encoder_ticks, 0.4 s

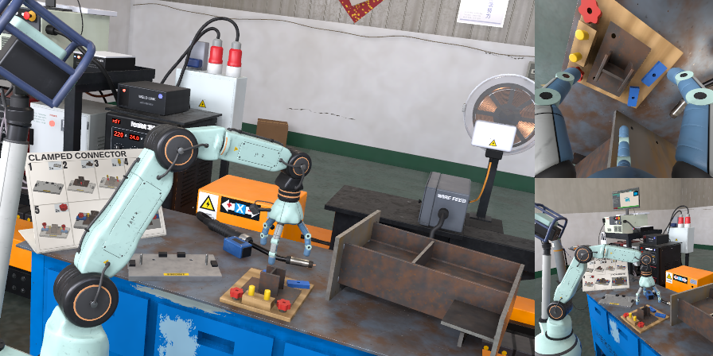R joints 38 15 79 7 77 -40, 406 -298 1032, 0 0 -100, 100 2 0, 131, tips 0 -73 147, 64 37 147, -64 37 147. Torso joints 155. Base. Camera -982 -718 1624, 91 32 -26, 36 -92 13
2482,2224,2943,2130,2925,1588,131,0,-73,147,64,37,147,-64,37,147,155,0,0,2048

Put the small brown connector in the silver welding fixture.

2464,2243,3013,2131,2835,1589,123,0,-72,147,63,36,147,-63,36,147,155,0,0,2048
